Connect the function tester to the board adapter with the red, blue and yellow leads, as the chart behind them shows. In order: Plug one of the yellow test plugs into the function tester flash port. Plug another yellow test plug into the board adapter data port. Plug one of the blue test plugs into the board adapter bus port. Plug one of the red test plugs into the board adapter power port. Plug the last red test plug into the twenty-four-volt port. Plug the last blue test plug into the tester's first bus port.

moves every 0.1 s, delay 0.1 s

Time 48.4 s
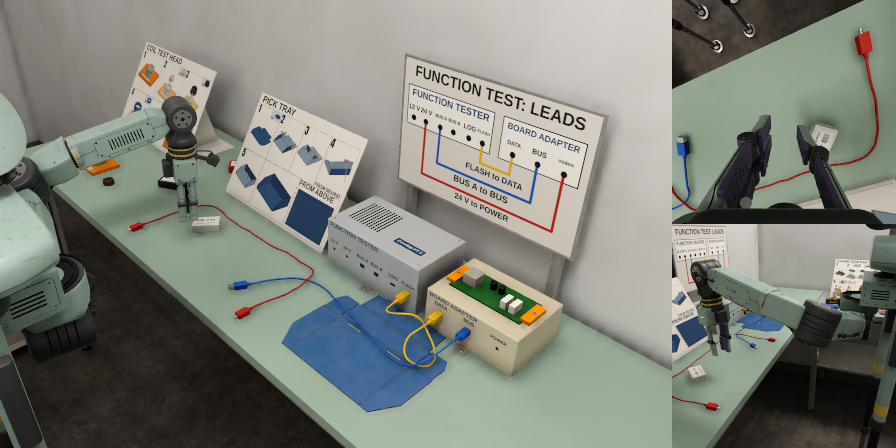C533 R408706587491599491457504590031e342663541

R446505537492478517500e519488504
R449511535494482516500
R455519530497489511500
R463523525499495506500e504503503
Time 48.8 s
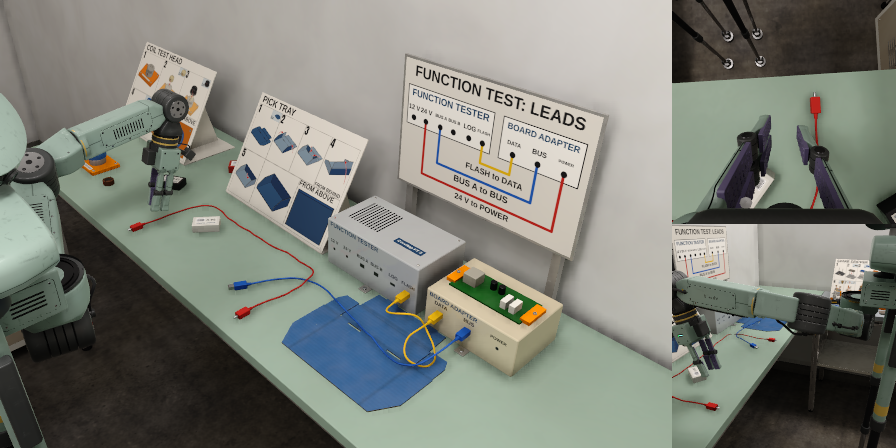C533 R387709601476594476434502575031e348662544

R473522518e501501501
R484516512
R494510506
hold
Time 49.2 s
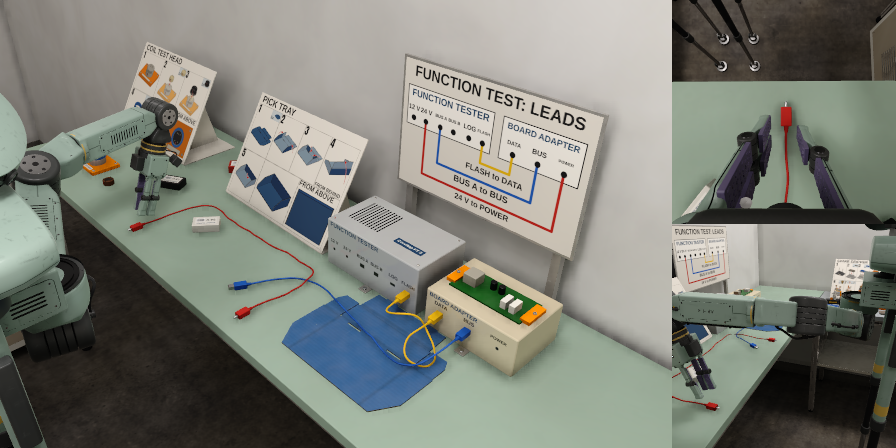C533 R379716606474593475433501574031e348663544

hold
hold
hold
R497506497
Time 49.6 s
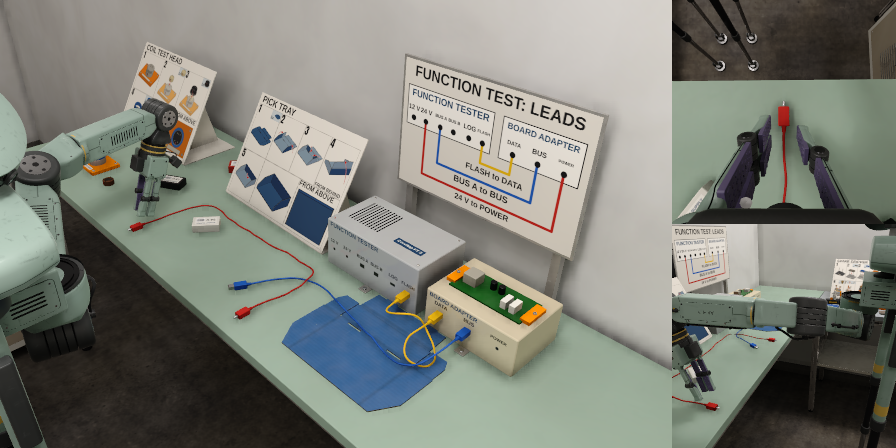C533 R379717606474593476433500574031e348663544

R495511495500499500500
R494516495
R496518496
R498516498
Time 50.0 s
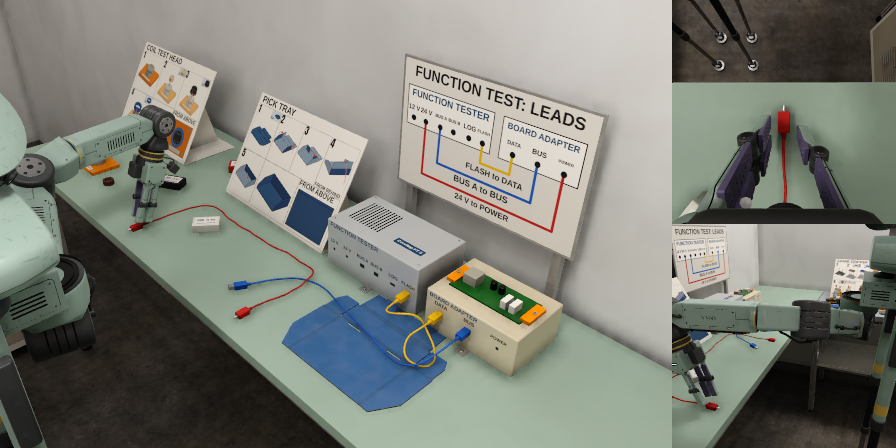C533 R377722604474593476432500574031e344665543

R500510499
R500504500
hold
hold
hold
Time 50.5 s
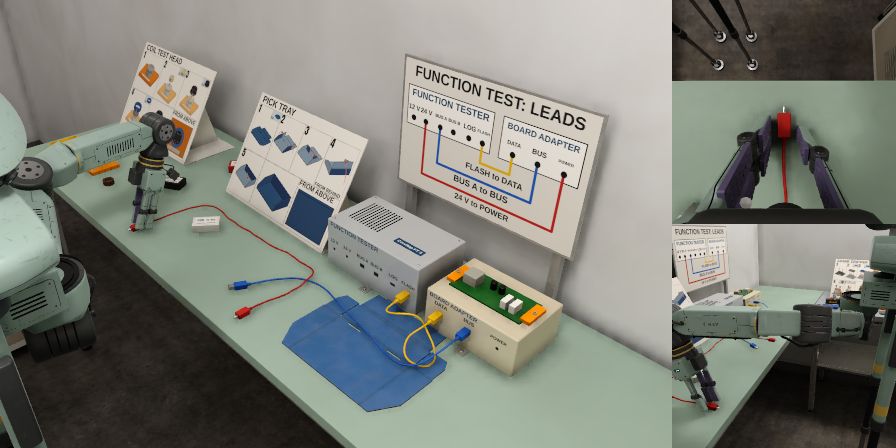C533 R377725604474594476433501574031e344666543

R500501500500500501469
hold
hold
hold
hold
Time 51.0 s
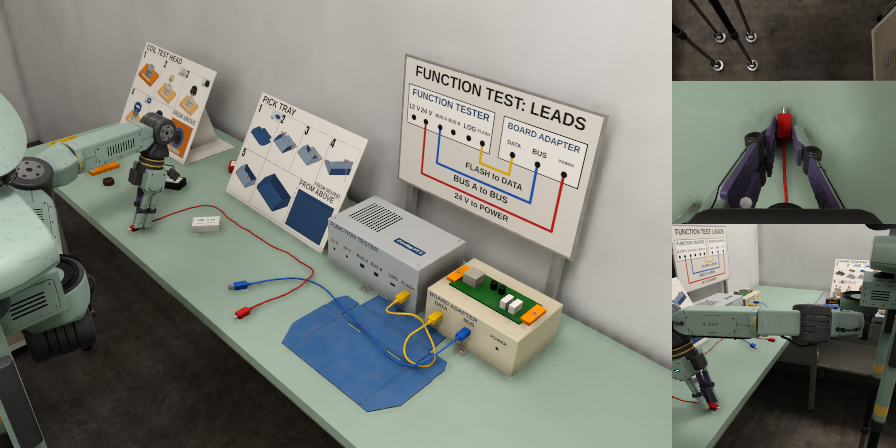C533 R377725604474593476433500574017e344666543

hold
hold
hold
hold
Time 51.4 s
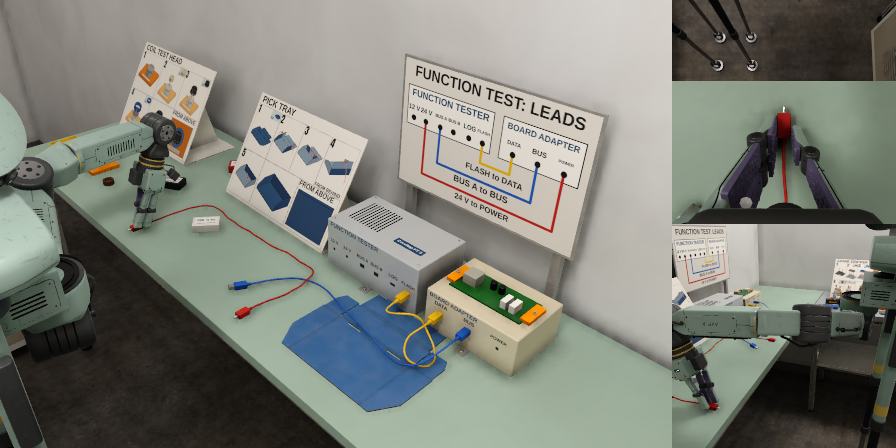C533 R377725604473593476433500574016e344666543

hold
R502494499
R504485497501500499500
R509472494502503497500
R512462492504505494500
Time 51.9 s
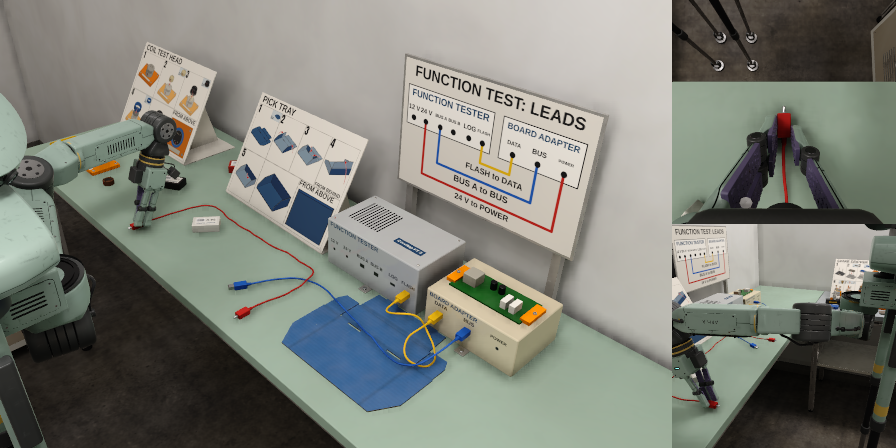C533 R378721603474594477433500574016e344663542

R515455490507509492500
R516453490509512490500e483483483
R517453489509513490500e483493487
R518454488509514490500e485500491
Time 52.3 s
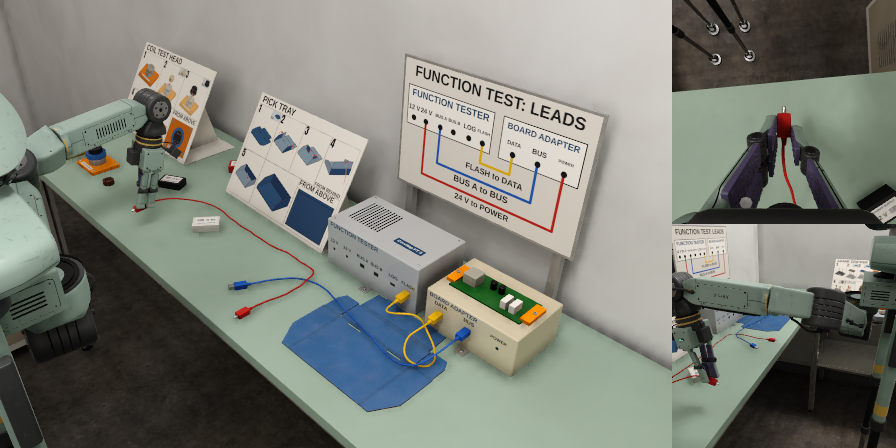C533 R384703599483598490444498583016e338657536

R520456486509515491500e488500493
R523459484509515492500e492500495
R527463481508515494500e497497496
R532467477508516495500e500497498
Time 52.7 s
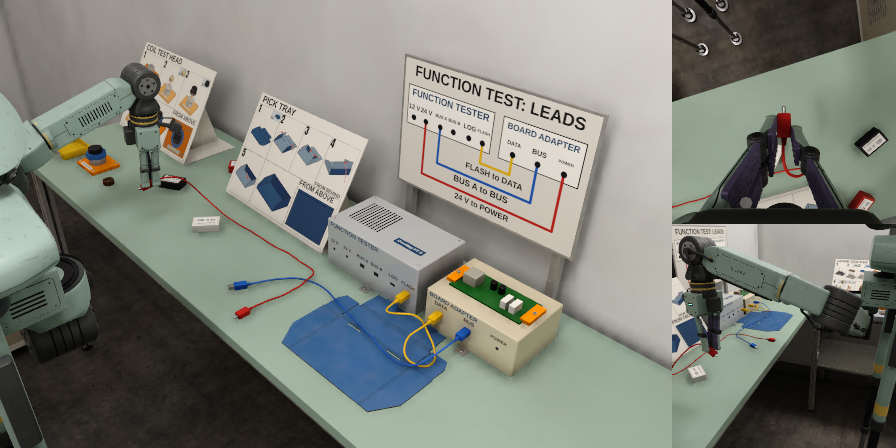C533 R393685593495600506462493592016e334656533

R535472474507517496500e502499501
R536478473507518496500e504499502
R537485472506518497500e506498503
R540489470506519498500
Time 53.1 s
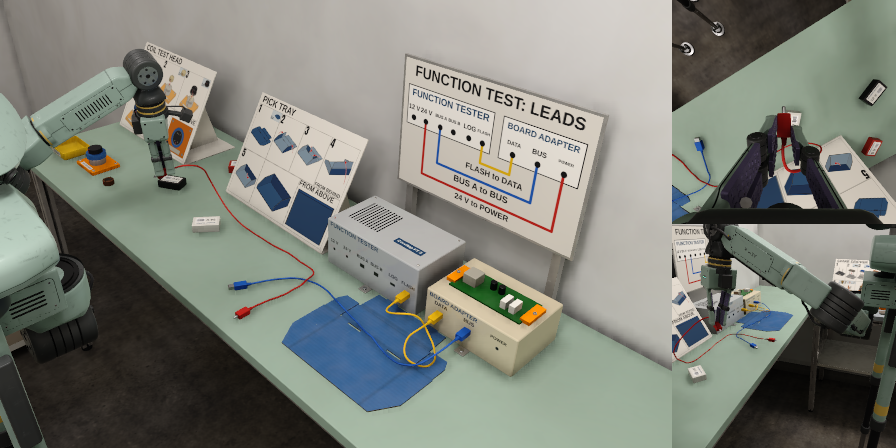C533 R407674583503598517485483597016e336655533

R540493469505518498500
R541497468505519498500
R541499468505519498500
R540500469506518498500
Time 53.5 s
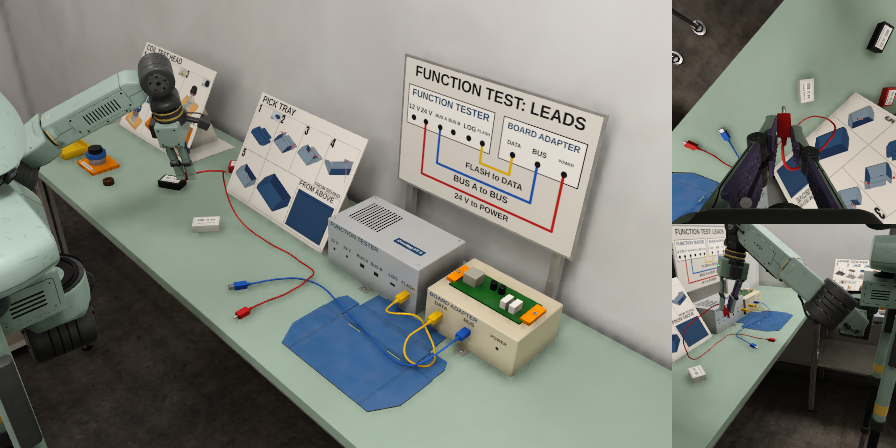C533 R424672570510597524510475596016e341654536

R540500469507518498500
R540500469507518498500
R538500470507517497500
R534500473507514497500
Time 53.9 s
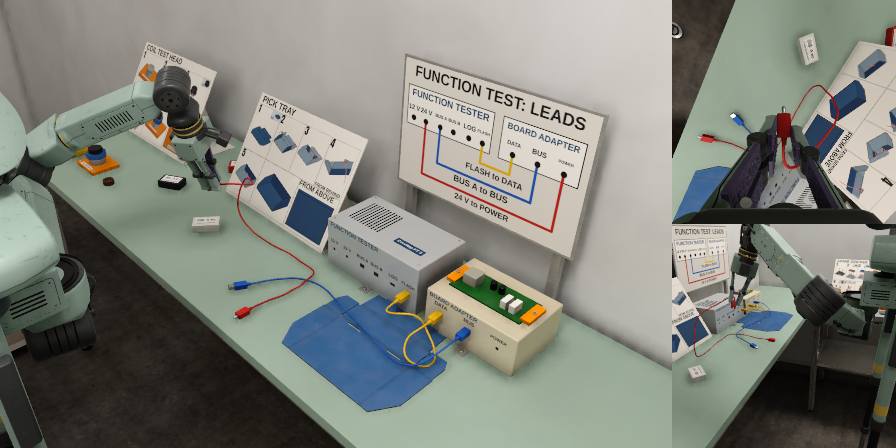C533 R441672557519594529533466588016e348653539

R525500481506510497500
R517500487504507498500
R508500494
hold
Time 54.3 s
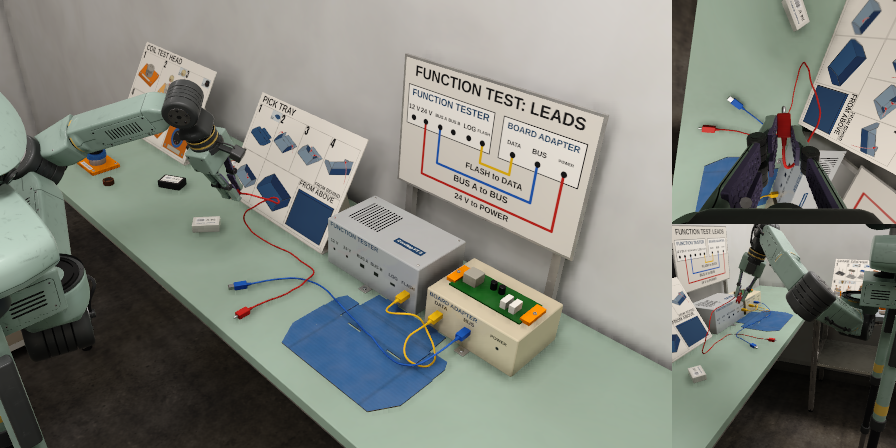C533 R450672550526591533543458580016e352652540

hold
hold
hold
hold
